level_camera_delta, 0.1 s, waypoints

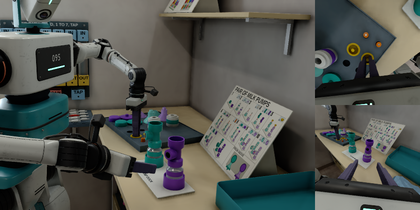R -36 380 837, 51 41 76, 83 0 -56, 73. L -77 491 1408, 0 100 0, -32 0 -95, 11. Base. Camera 529, 1 25 97, 100 -3 0

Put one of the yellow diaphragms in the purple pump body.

R500500500500499500500 L500467500500500500498 B501500500
